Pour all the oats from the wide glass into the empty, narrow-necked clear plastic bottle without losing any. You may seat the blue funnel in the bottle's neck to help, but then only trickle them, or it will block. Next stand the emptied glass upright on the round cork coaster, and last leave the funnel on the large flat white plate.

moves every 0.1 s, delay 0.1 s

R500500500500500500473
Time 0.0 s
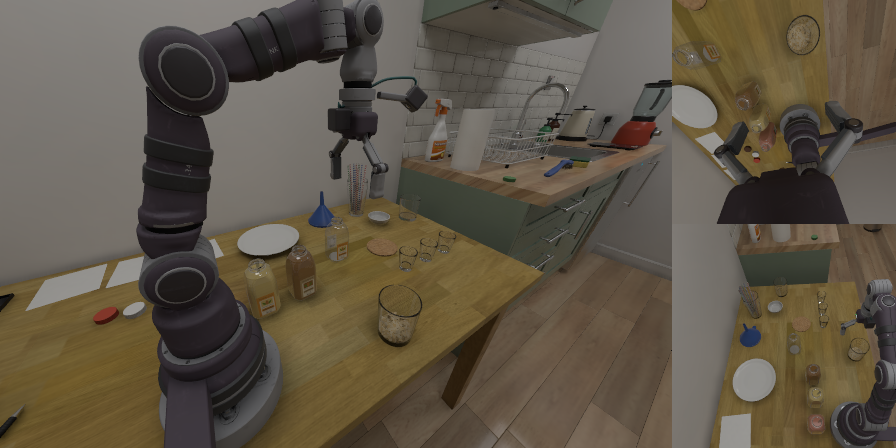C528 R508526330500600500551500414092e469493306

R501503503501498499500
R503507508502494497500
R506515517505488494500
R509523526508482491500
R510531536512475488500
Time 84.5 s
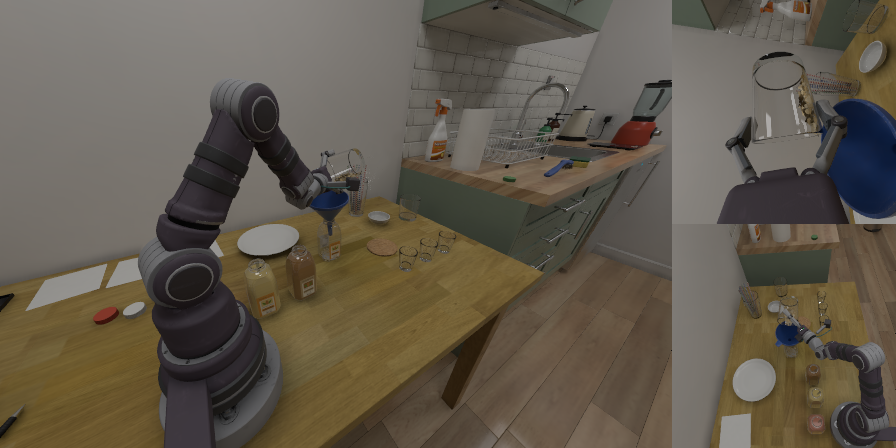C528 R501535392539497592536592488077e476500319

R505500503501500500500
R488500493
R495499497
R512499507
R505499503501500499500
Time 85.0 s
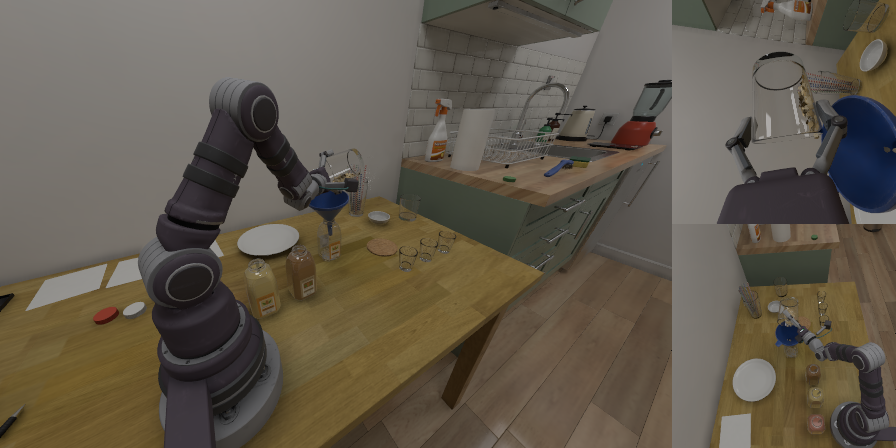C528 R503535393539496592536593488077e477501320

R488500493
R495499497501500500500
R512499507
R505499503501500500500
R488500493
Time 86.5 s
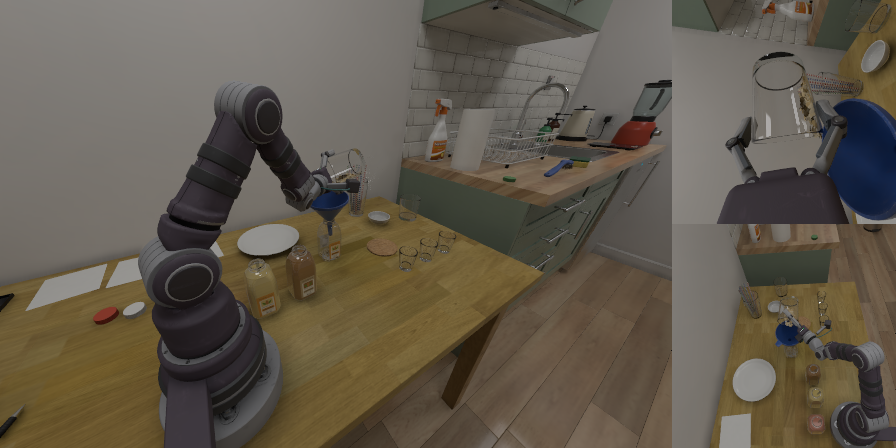C528 R501535392539495592536593490077e476500320

R505499503
R488499493
R494499497
R512499507
R505500503
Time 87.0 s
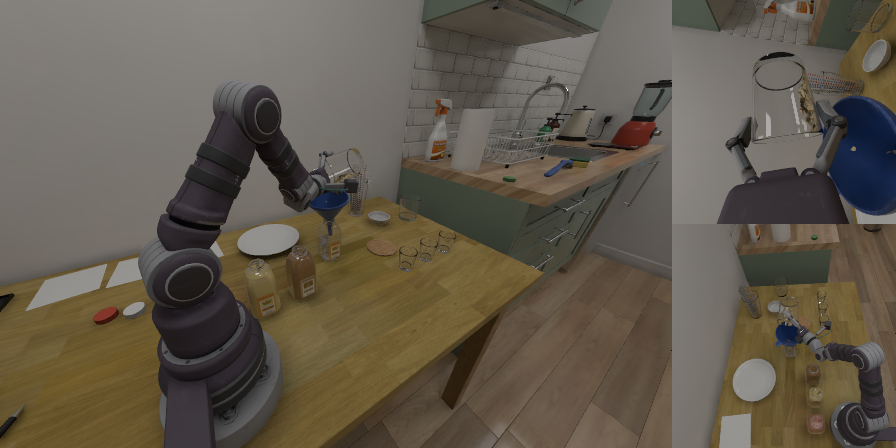C528 R503535393539494592537593490077e477501321

R488500493
R491500495
R508499505
R511499506
R502499501
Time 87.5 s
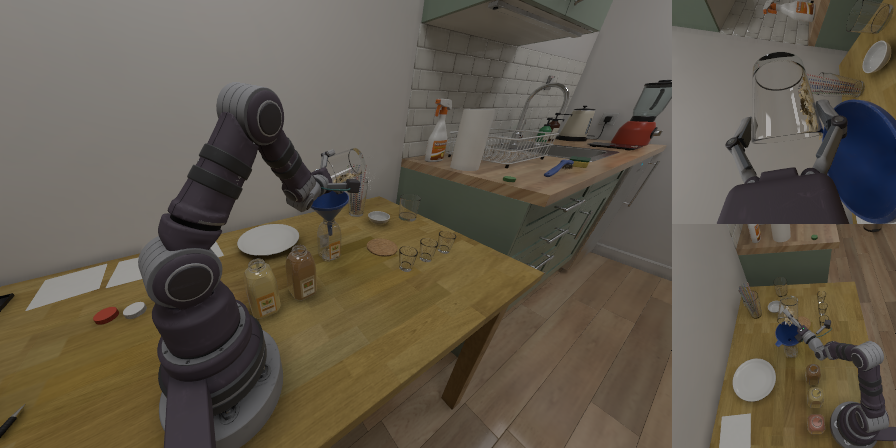C528 R504535393539494592537593490077e478502321

R496500497
hold
hold
hold
hold
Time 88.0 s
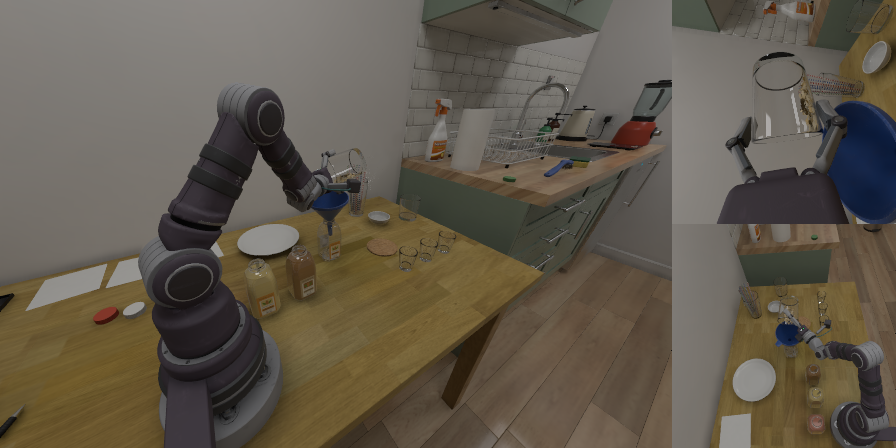C528 R503535393539494592537593490077e477501320

hold
hold
hold
R495499498
R493499497500500499500
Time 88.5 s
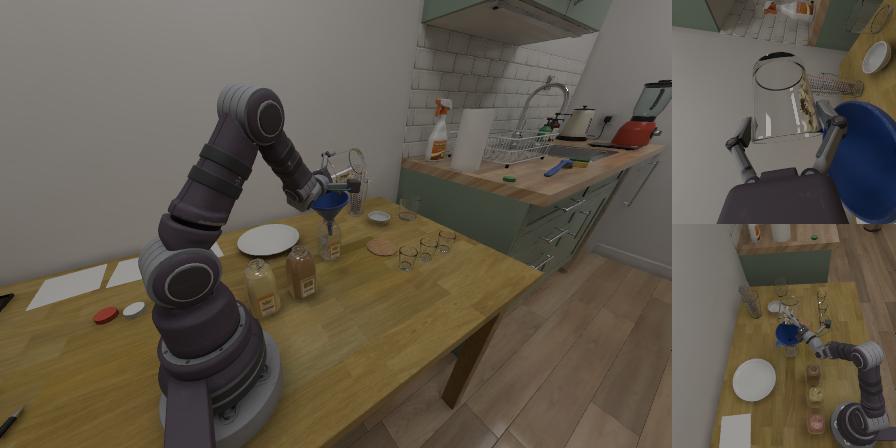C528 R502535392539494592537593490077e477501320

R504499503
R515500509
R503500502
R486500492501501500500
R494499497
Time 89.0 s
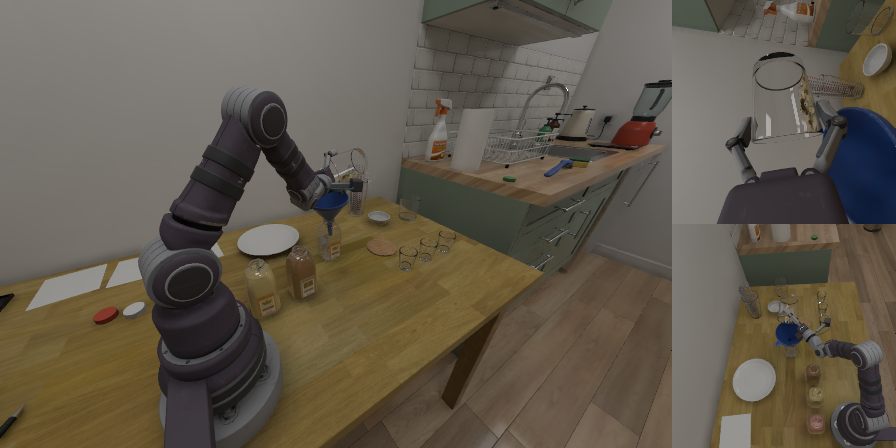C528 R502535392539494592537592490077e477501320

R512499507
R505499503500500499500
R488500493
R494499497
R511499507
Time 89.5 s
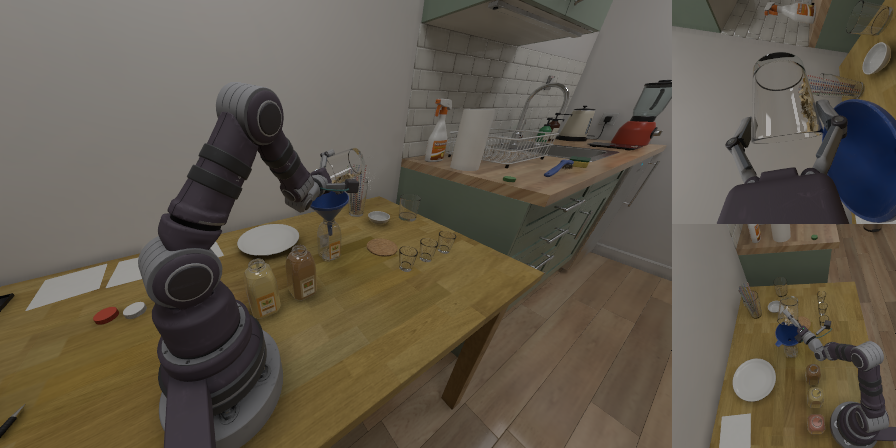C528 R501535392540494592537592490077e477501320

R505499503
R488500493
R495500497
R512499506
R505499503
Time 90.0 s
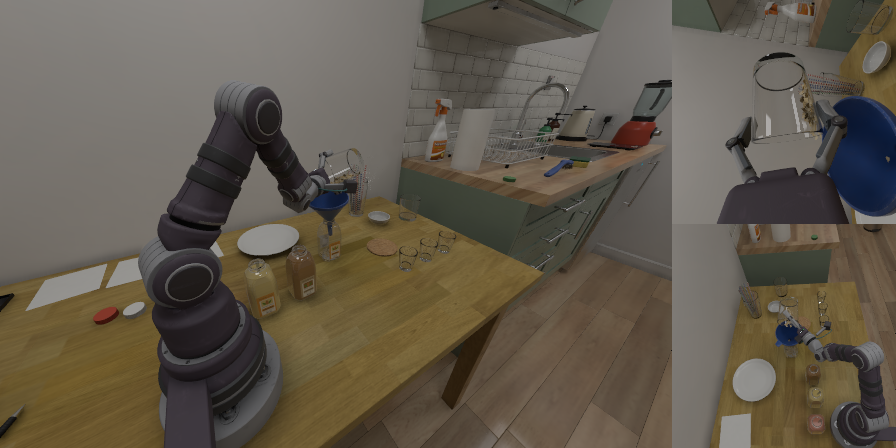C528 R503535393540494592537592490077e477501321

R488499493
R495500497e494498501
R511499507501500499500
R504500503
R488499493
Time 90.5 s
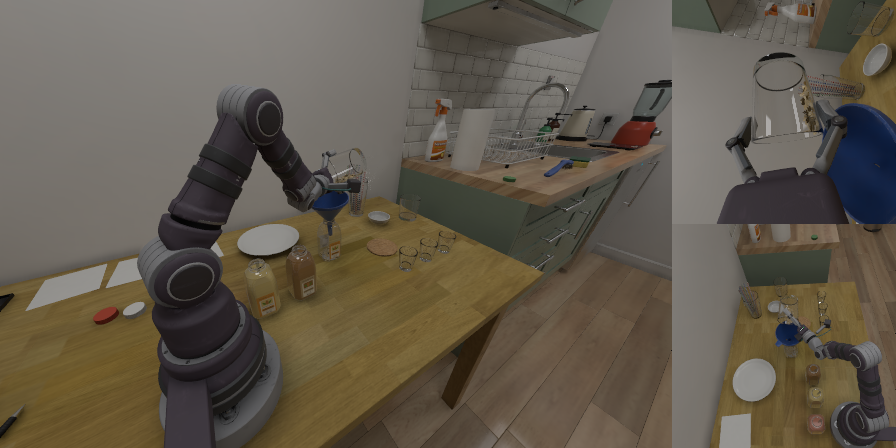C528 R504535393540493591538592491077e477502322

R495499497
R512499507
R505499503
R488500493
R495500497
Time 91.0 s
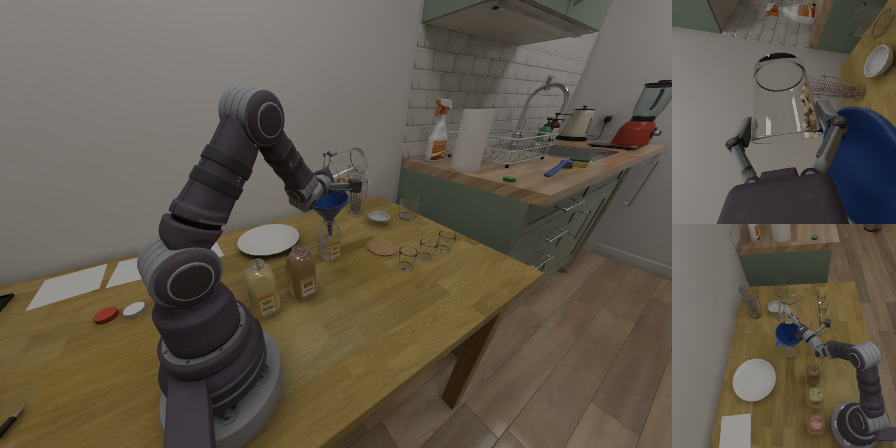C528 R502535392540493591538592491077e476501321

R512499507
R505499503
R487499493
R494499497
R512499507
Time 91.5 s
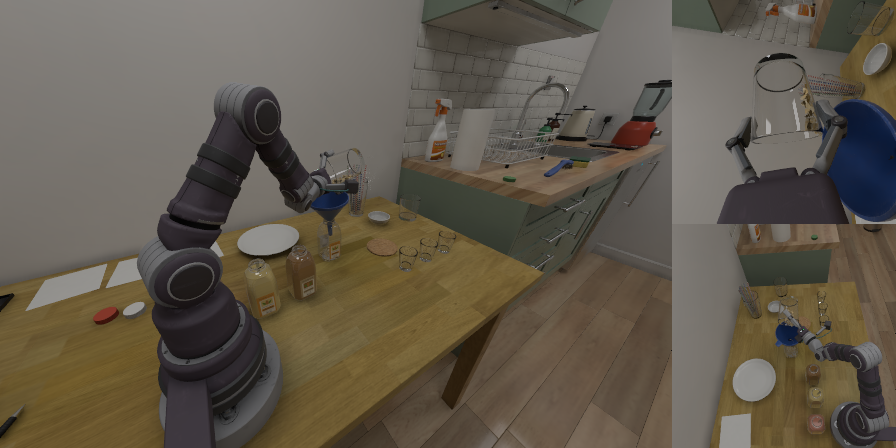C528 R501535392540493591538592491077e476501321

R505499503
R488500493
R494500497
R512499507501500499500
R505499504
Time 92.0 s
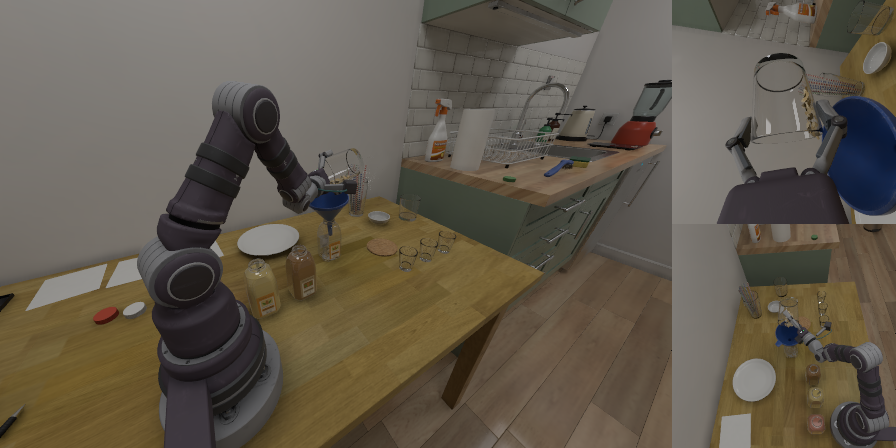C528 R503535393540493591538592491077e477501321

R488499494
R495499497
R512499506
R505500503
R487500493
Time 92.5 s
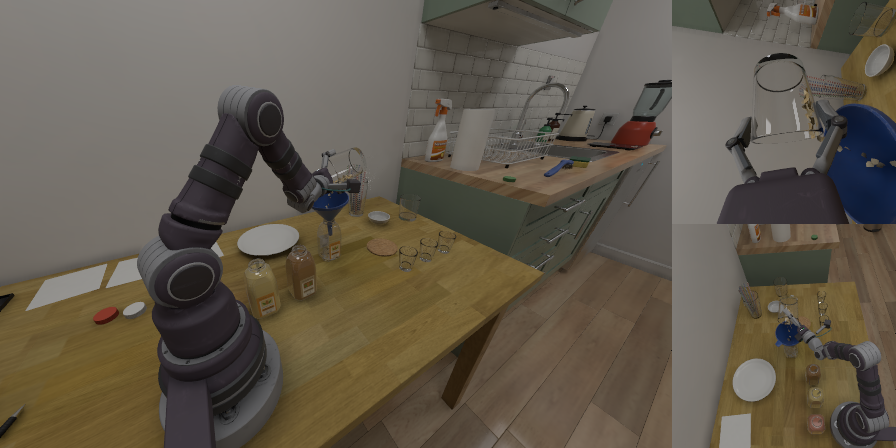C528 R504535393540492591538592491077e477502322

R491499495
R508499505
R511499507
R502499501
R495500497
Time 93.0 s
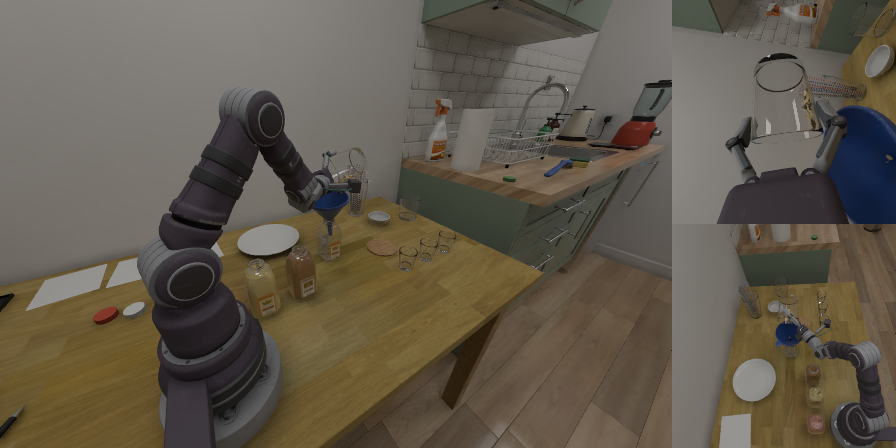C528 R503535393540492591538592491077e477502322

hold
hold
R500499500
hold
hold
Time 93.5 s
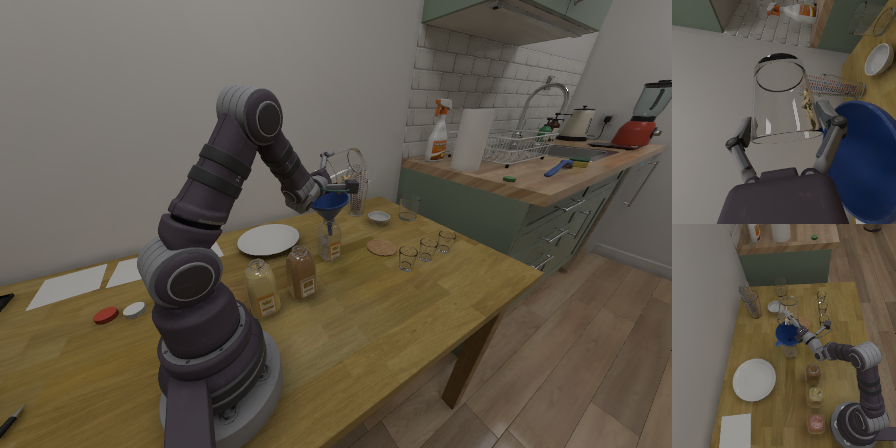C528 R502535392540492591538592491077e476501321

R496500499
R494500498e494498501
R504499504
R515499510501500499500
R503499502
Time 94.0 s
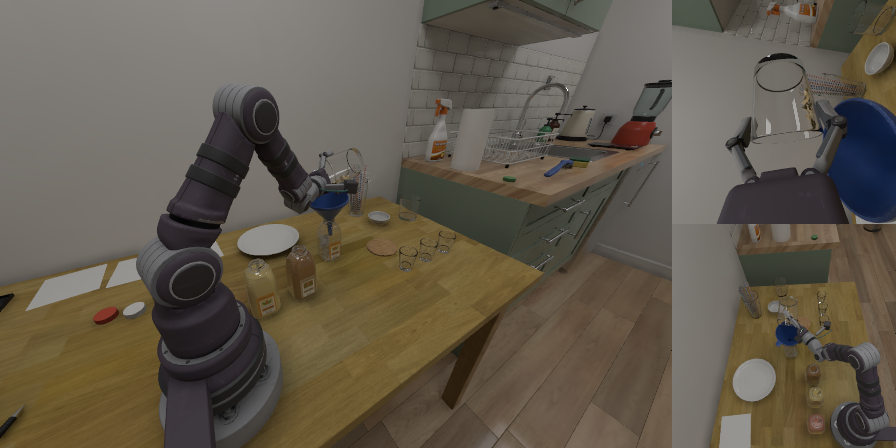C528 R503535394540492591539592492077e476502322

R486500491501501500500
R494500496
R511499507501500499500
R505499503
R488500493
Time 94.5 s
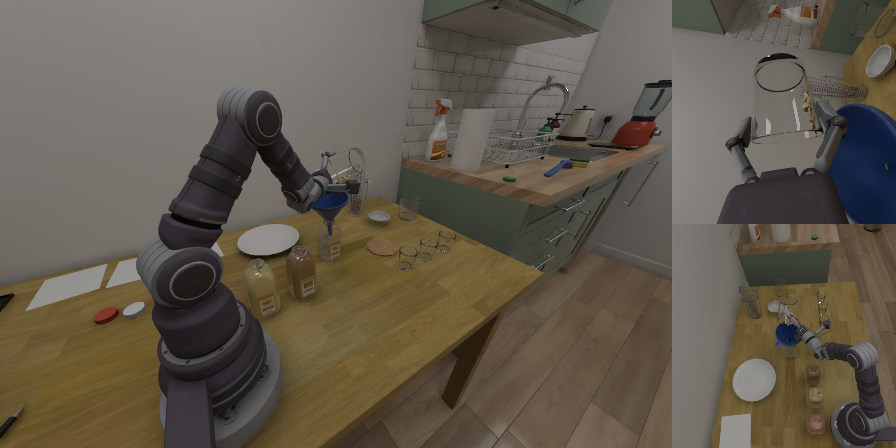C528 R504535394540491591539592492077e476502323

R495499497
R511499507
R504499503501500500500
R488500493
R495500497
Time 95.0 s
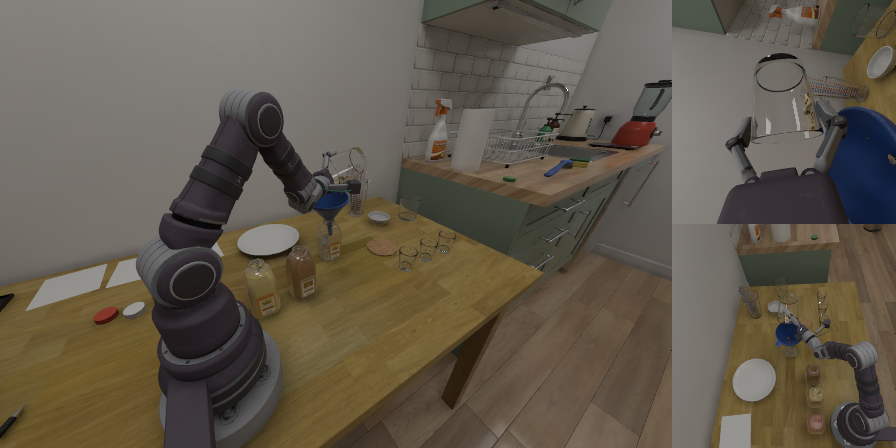C528 R502535392541490591539592493077e476502322

R511499507
R504499504
R488499493
R495500497501500500500e495498501
R512499507
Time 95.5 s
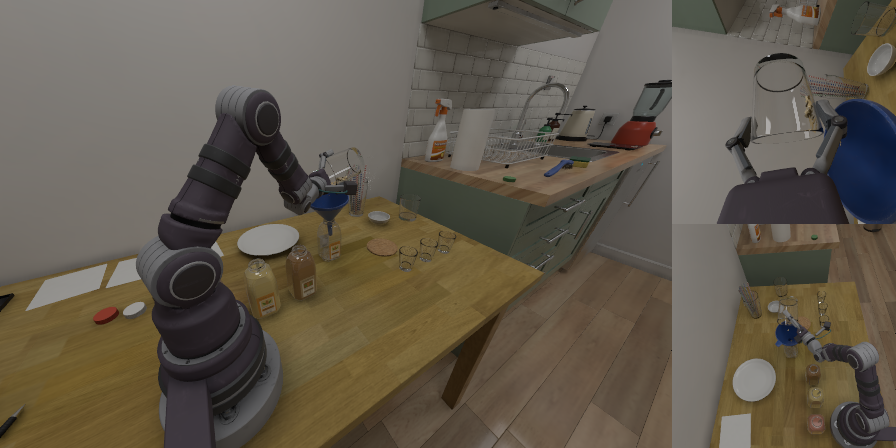C528 R501535392541490591539592493077e475501322

R505499503
R488500493
R495500497501501499500
R511499507
R505499503
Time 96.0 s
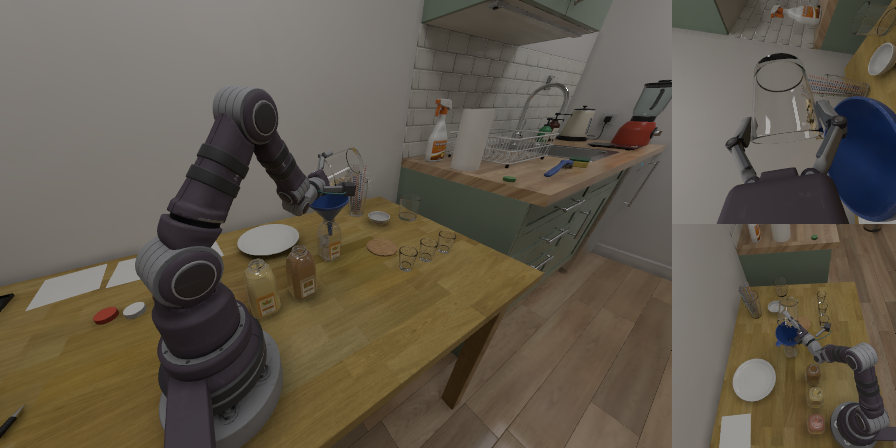C528 R503535393541489590539592494077e475502324

R488499493501500500500
R495500497
R511499507e499504507
R504499503
R488499493
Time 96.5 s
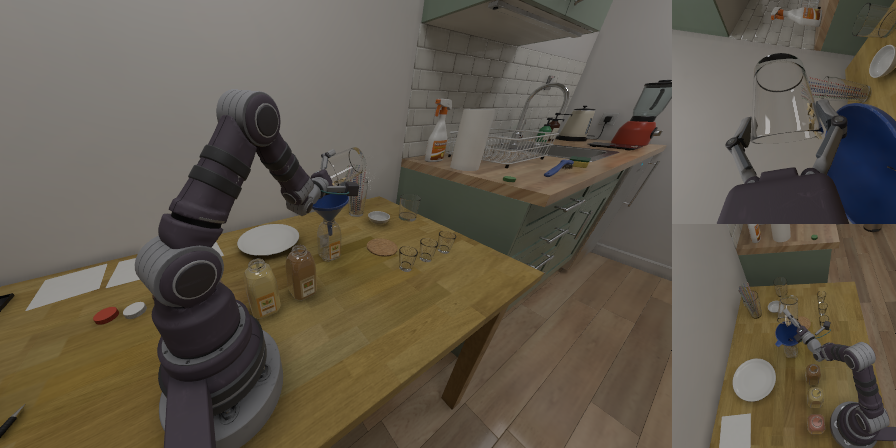C528 R503535393541488590539592494077e475502324

R495500497
R512499507500500499500
R505499503
R488499493501500499500
R494500497501500499500
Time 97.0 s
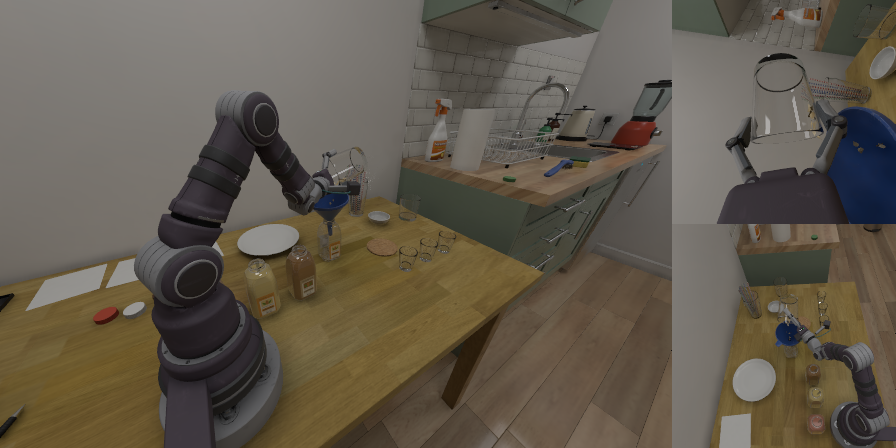C528 R502535392541488590539592494077e474502324

R511499507
R504500503
R488499493
R495499497501500499500e493498501
R511499507
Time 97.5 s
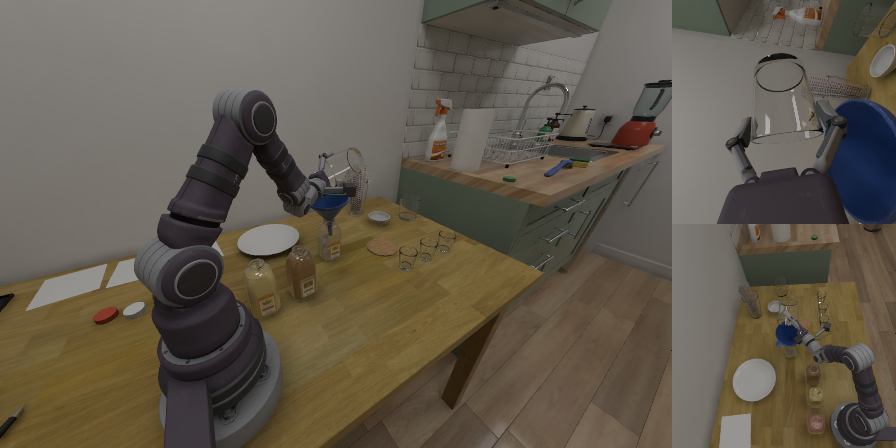C528 R501535392541487590540592495077e473502324

R504499504
R487499493
R492499495500500499500
R508499505
R510499506
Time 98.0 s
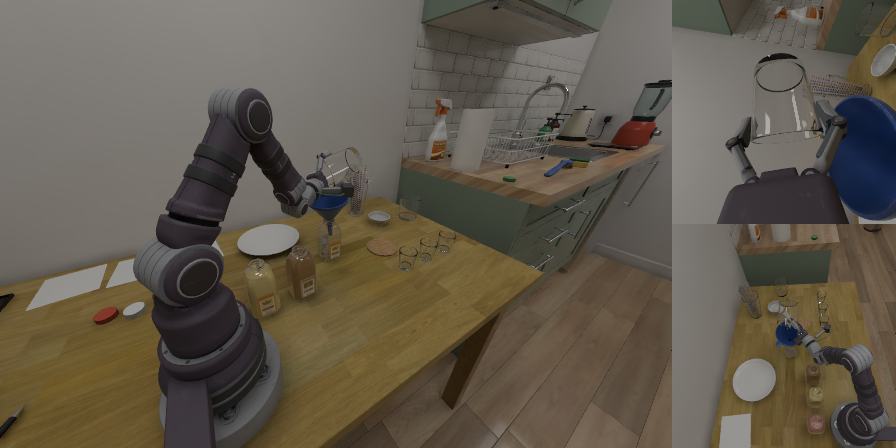C528 R502535392541487590541591495077e473502325

R501499501
R495500497
hold
R499499500501499499500
R500499500
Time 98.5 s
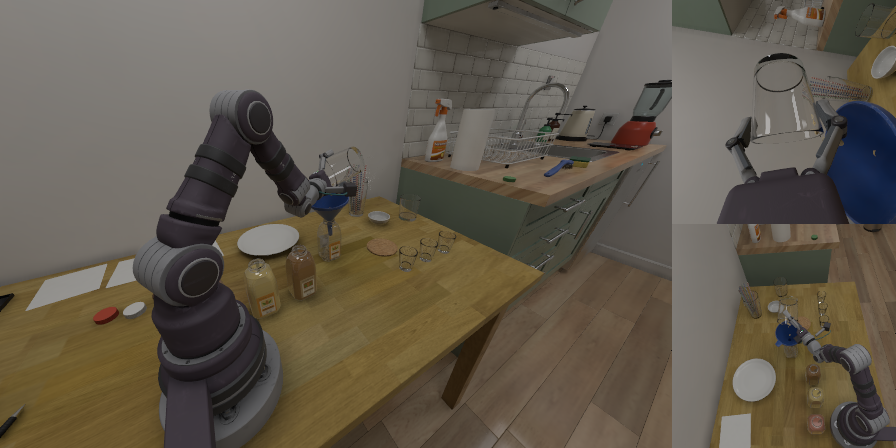C528 R502535392541486590541591496077e472502326

hold
R500500500500500500500
hold
hold
hold
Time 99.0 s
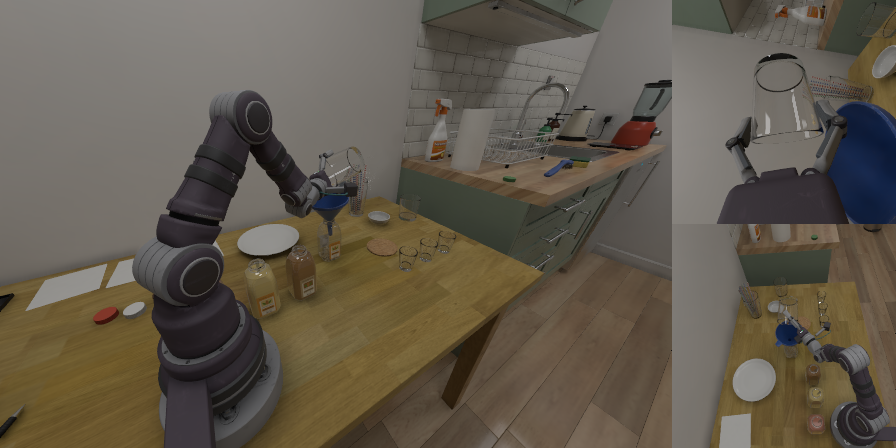C528 R502535392540486591541591496077e472502326

hold
hold
hold
hold
R496500497500501499500
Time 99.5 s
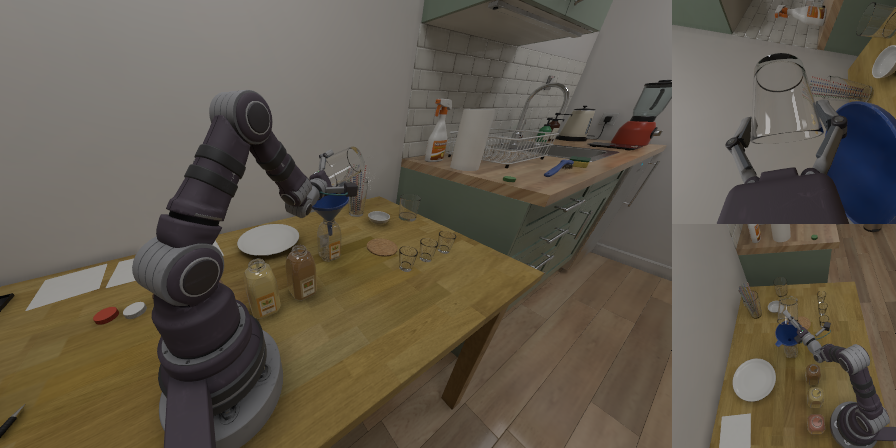C528 R502535392540486591541591496077e472502326

R493499496500502497500
R504499502499502496500e500501501
R515498509499502496500e500505507
R509499506
R495500498500502498500
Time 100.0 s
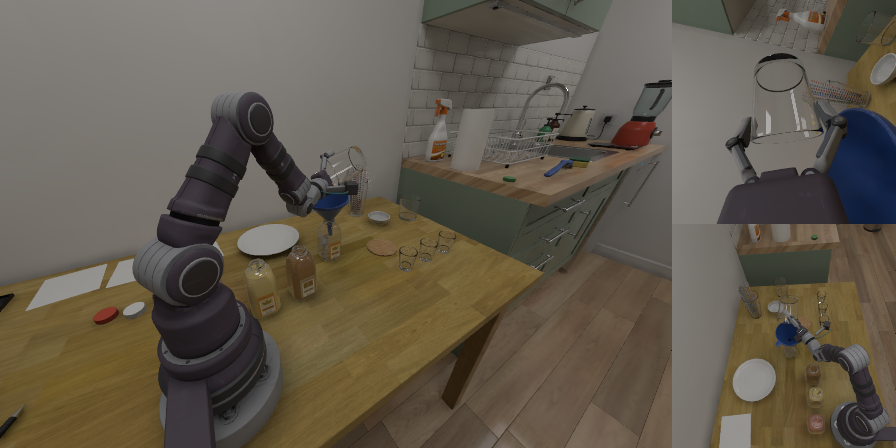C528 R504535394542486590545589493077e472503327

R484501491500502498500
R481500490499501497500
R492499496
R508498505500500497500
R519498511500501497500
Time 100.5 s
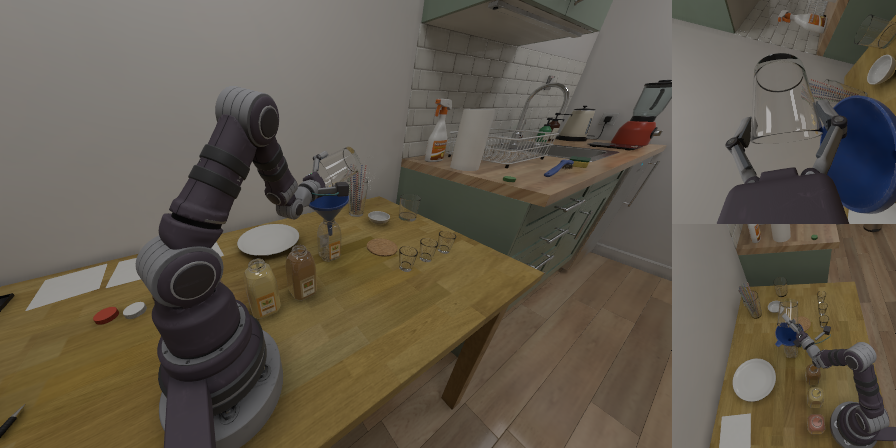C528 R500536391543485589547588492077e474502324

R516498509
R502499501500501498500
R490499494
R482501490500501498500
R482501491
